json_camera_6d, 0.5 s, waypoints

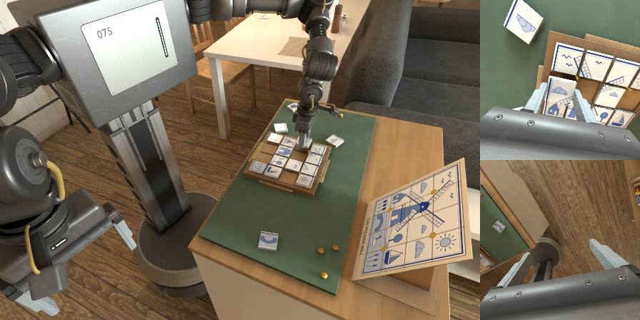R -213 159 390, 7 71 70, -66 56 -50, 110. L 237 -75 1001, 7 71 70, -44 65 -62, 49. Base. Camera 724, -7 -71 -70
{"right": {"position": [-0.213, 0.159, 0.390], "rotation": [0.747, 0.425, -0.511, -0.661, 0.556, -0.504], "gripper": 0.110}, "left": {"position": [0.237, -0.075, 1.001], "rotation": [0.893, 0.264, -0.364, -0.444, 0.649, -0.618], "gripper": 0.049}, "base": [0.000, 0.000, 0.000]}

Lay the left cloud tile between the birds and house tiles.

{"right": {"position": [-0.213, 0.159, 0.389], "rotation": [0.747, 0.425, -0.511, -0.661, 0.556, -0.504], "gripper": 0.110}, "left": {"position": [0.239, -0.063, 1.012], "rotation": [0.893, 0.264, -0.363, -0.443, 0.649, -0.618], "gripper": 0.038}, "base": [0.000, 0.000, 0.000]}
